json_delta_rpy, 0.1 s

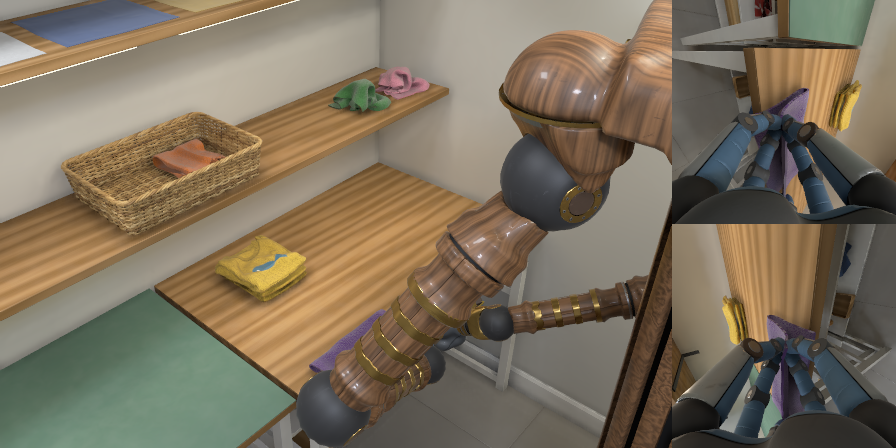R 544 -109 43, 85 0 -53, -37 71 -60, 2, tips 0 -9 180, 10 4 179, 0 12 181, -11 -2 183. L 545 128 44, 76 -1 -64, 46 71 54, 0, tips 0 6 181, 11 -5 178, 2 -13 184, -10 -3 181. Base. Camera -210 918 1196, 59 -59 -55, -72 -69 -3

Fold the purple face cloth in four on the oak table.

{"right": {"position": {"x": 0.6, "y": -0.6, "z": -1.5}, "rotation": {"roll": 0.0, "pitch": -0.2, "yaw": 0.0}, "grip": 0.00}, "left": {"position": {"x": 0.0, "y": 0.2, "z": -1.7}}}
